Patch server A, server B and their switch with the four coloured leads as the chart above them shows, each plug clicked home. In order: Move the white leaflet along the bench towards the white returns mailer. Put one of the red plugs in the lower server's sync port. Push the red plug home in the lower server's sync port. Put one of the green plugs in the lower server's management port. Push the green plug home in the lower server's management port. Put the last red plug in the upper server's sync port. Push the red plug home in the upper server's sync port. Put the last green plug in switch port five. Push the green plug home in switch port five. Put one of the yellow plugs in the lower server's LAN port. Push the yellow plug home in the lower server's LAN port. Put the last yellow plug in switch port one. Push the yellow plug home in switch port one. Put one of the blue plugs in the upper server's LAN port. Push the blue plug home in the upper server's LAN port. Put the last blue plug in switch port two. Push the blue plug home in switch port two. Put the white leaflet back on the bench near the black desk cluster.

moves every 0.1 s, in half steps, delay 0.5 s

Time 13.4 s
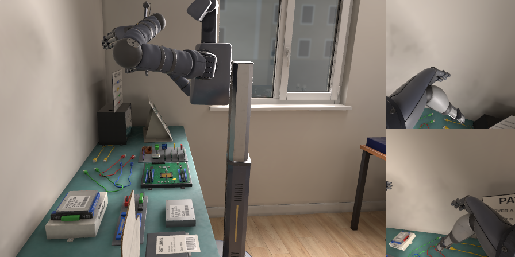C515 R422531674486551415404471498096t515488623i521606624m504606625r487607622l472604602e507572723 L419495588452552571585508552096t515512623i521394624m504394625r487393622l472396602e450506496

hold
B499500500
B490500500
B475500500
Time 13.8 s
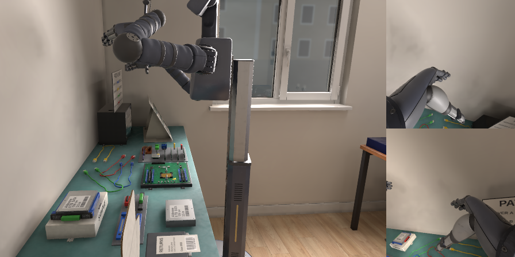C515 R422529674486551415404471499096t515488623i521606624m504606625r487607622l472604602e508568722 L419493588452552571585508552096t515512623i521394624m504394625r487393622l472396602e450502495

B463500500
B458500500
B463500500
B476500500
